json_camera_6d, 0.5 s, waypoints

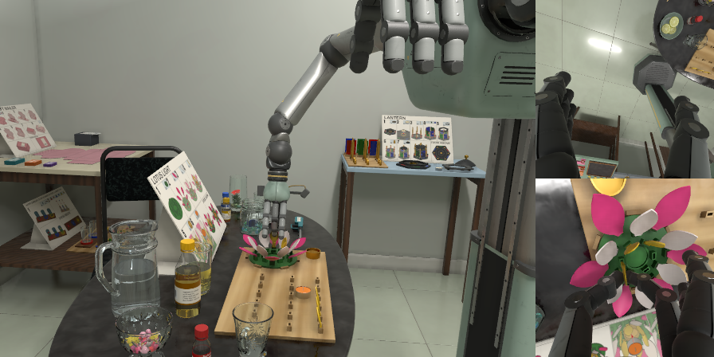R 21 154 1357, -5 100 -1, -8 -1 -100, 0, tips 0 -9 145, 23 78 145, 0 6 146, -23 80 145. L 106 -110 413, -3 97 22, -13 -22 97, 126, tips 0 76 145, 23 -74 147, 0 -74 147, -23 -74 147. Base. Camera 530, 3 -97 -22
{"right": {"position": [0.021, 0.154, 1.357], "rotation": [0.996, 0.052, -0.077, -0.076, -0.012, -0.997], "gripper": 0.000, "thumb": [0.000, -0.009, 0.145], "index": [0.023, 0.078, 0.145], "middle": [0.000, 0.006, 0.146], "ring": [-0.023, 0.080, 0.145]}, "left": {"position": [0.106, -0.110, 0.413], "rotation": [-0.991, -0.001, -0.135, -0.131, -0.224, 0.966], "gripper": 0.126, "thumb": [0.000, 0.076, 0.145], "index": [0.023, -0.074, 0.147], "middle": [0.000, -0.074, 0.147], "ring": [-0.023, -0.074, 0.147]}, "base": [0.000, 0.000, 0.000]}

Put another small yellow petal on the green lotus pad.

{"right": {"position": [0.020, 0.160, 1.358], "rotation": [0.996, 0.054, -0.077, -0.075, -0.041, -0.996], "gripper": 0.000, "thumb": [0.000, -0.002, 0.142], "index": [0.023, 0.078, 0.145], "middle": [0.000, -0.003, 0.142], "ring": [-0.023, 0.079, 0.145]}, "left": {"position": [0.106, -0.110, 0.413], "rotation": [-0.991, -0.002, -0.135, -0.131, -0.224, 0.966], "gripper": 0.126, "thumb": [0.000, 0.076, 0.145], "index": [0.023, -0.074, 0.147], "middle": [0.000, -0.074, 0.147], "ring": [-0.023, -0.074, 0.147]}, "base": [0.000, 0.000, 0.000]}
